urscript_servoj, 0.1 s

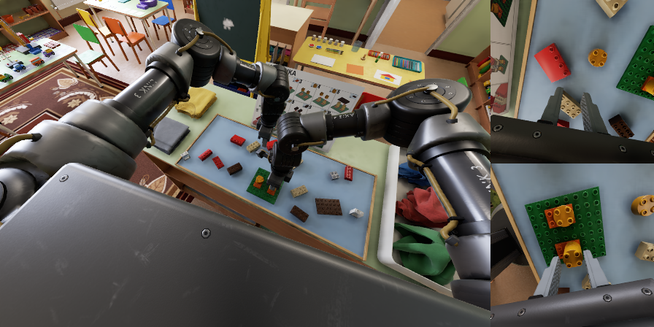R joints 87 -3 -113 104 -68 -9 -66, 405 -5 76, 0 0 -100, 99 -14 0, 37. L joints 92 4 -119 74 -62 9 69, 582 82 88, 0 0 -100, -100 5 0, 30. Torso joints 738. Base. Camera 128 21 678, 47 16 -87, 33 -95 0
servoj([1.5230, -0.0473, -1.9760, 1.8155, -1.1926, -0.1487, -1.1535]) # right
rq_move(170) # right
servoj([1.6006, 0.0698, -2.0831, 1.2967, -1.0791, 0.1498, 1.2121]) # left
rq_move(186) # left
set_torso([0.738])
set_base([0.000, 0.000, 0.0000])

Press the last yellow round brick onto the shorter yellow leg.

servoj([1.5368, -0.0411, -1.9658, 1.8298, -1.1994, -0.1380, -1.1458]) # right
rq_move(110) # right
set_base([0.000, 0.000, 0.0002])
